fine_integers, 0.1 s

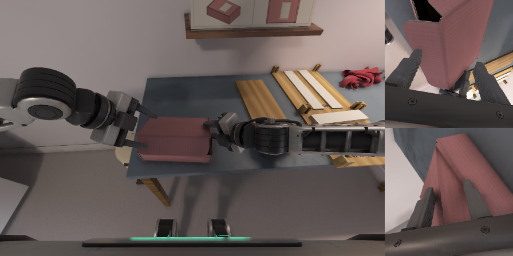R 401 -62 95, 57 52 -63, -41 -49 -77, 41. L 345 124 172, 31 -44 -85, 85 -28 45, 75. Base. Head 0 53. Camera 112 0 489, 60 0 -80, 0 -100 0
40114,-6209,9545,-21406,8384,-4824,4116,34505,12432,17164,21497,14235,213,7518,0,0,0,-15,9257

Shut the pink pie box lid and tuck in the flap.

40156,-6315,8254,-21595,8564,-4707,4226,34390,7908,16105,21028,16113,-975,7518,13,2,2,-10,9256
